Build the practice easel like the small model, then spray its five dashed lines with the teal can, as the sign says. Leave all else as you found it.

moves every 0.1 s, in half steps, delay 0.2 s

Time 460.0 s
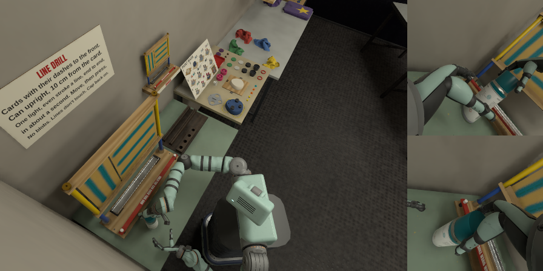C557 R459824323501600503401502489080t513491604i517587605m503589605e503797395 L477840304454495588589498546081t513511603i518411604m504410605e575858232

R503442500
R506434513
R514444537
R521458561
R525470578
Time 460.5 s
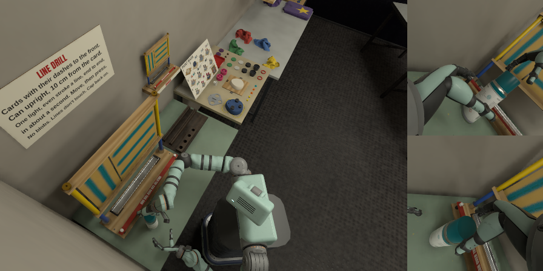C557 R459813324501600503401501488080t513491604i517588605m503588605e502790395 L477840304454495588589498546081t513511603i518411604m504410605e575858232

R527478584
R528482585
R529484583e529502573
R527482577
R521486561
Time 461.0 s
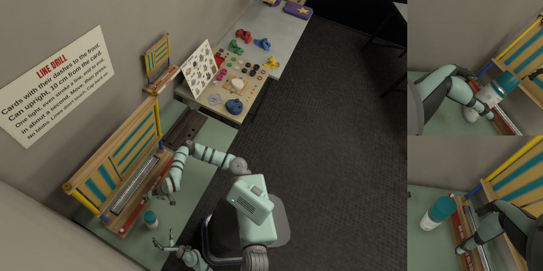C557 R465806344501600502401501488080t513491604i517588605m503588605e507786414 L477840304454495588589498546081t513511603i518411604m504410605e574858232

R512492531
hold
R502498499
hold
hold
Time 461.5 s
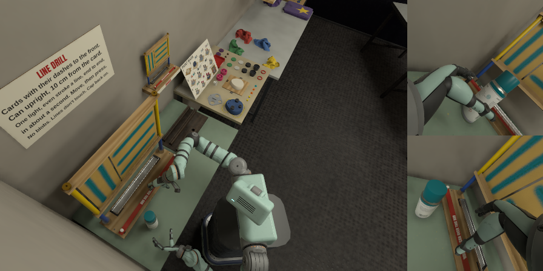C557 R469803357501600503401501488080t513491604i517588605m503588605e513785425 L477840304454495588589498546081t513511603i518411604m504410605e574858232

hold
R503496500
hold
hold
hold
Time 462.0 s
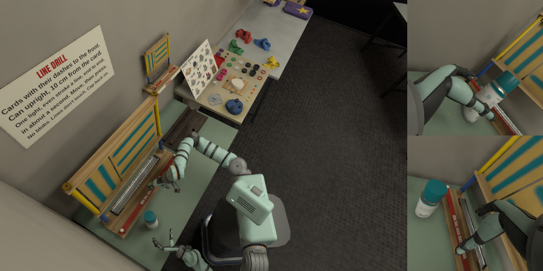C557 R469803357501600503401502489080t513491604i517588605m503588605e513785425 L477840304454495588589498546081t513511603i518411604m504410605e574858232

hold
hold
hold
hold
hold
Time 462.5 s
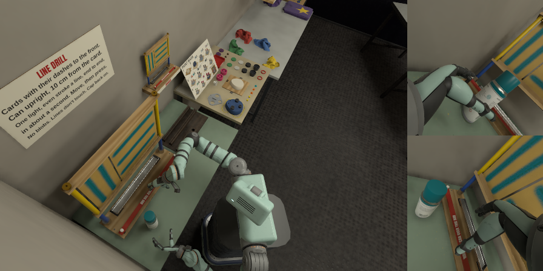C557 R469803357501600503401502489080t513491604i517588605m503588605e513785425 L477840304454495588589498546081t513511603i518411604m504410605e574858232

done
